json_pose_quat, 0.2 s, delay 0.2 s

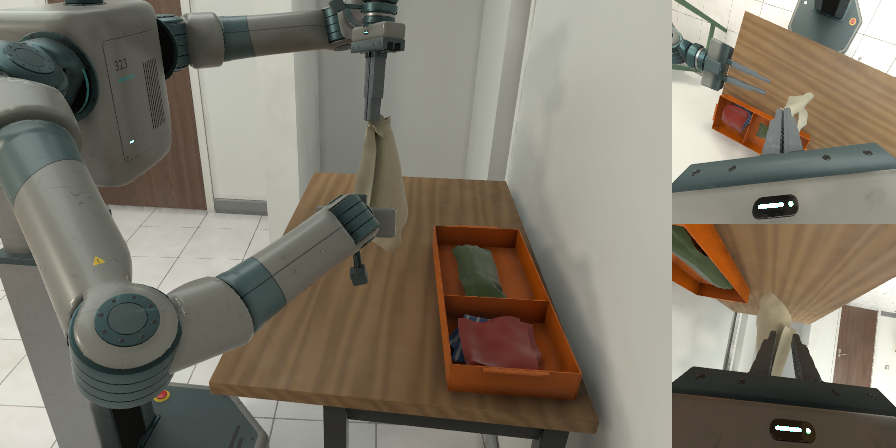R 542 -4 184, 1 91 -41, -100 0 -2, 28. L 545 111 355, -3 -24 -97, -54 82 -19, 2. Base. Camera 615 -899 625, -12 88 -45, 99 14 -1
{"right": {"position": [0.542, -0.004, 0.184], "rotation": [0.391, -0.598, 0.590, 0.376], "gripper": 0.028}, "left": {"position": [0.545, 0.111, 0.355], "rotation": [0.047, 0.278, -0.953, 0.114], "gripper": 0.002}, "base": [0.000, 0.000, 0.000]}

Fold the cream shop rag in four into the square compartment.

{"right": {"position": [0.535, 0.012, 0.178], "rotation": [0.429, -0.563, 0.564, 0.426]}, "left": {"position": [0.546, 0.111, 0.361], "rotation": [0.065, 0.107, -0.986, 0.106], "gripper": 0.000}}
